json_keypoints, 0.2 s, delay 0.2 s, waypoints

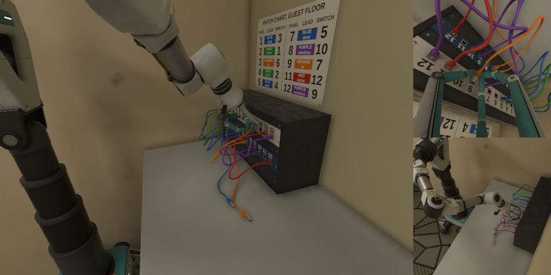R 698 -88 1003, 53 28 -80, -35 93 9, 7, tips 0 -21 198, 5 1 199, -3 1 199. Base. Camera 395 -685 1262, 22 89 -40, 96 -27 -6
{"arm": {"points": [633.9, -121.6, 1098.9, 702.4, -100.3, 1001.8, 692.8, -75.2, 1004.3], "thumb": [0.0, -21.4, 198.1], "index": [4.6, 0.9, 199.5], "middle": [-3.4, 0.7, 199.4]}, "base": [0.0, 0.0, 0.000]}

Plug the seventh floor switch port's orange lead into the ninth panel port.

{"arm": {"points": [637.5, -120.8, 1100.6, 705.0, -103.4, 1001.5, 693.9, -73.0, 1004.7], "thumb": [0.0, -13.1, 196.2], "index": [-10.3, -5.8, 193.1], "middle": [10.0, -5.9, 193.3]}, "base": [0.0, 0.6, 0.000]}
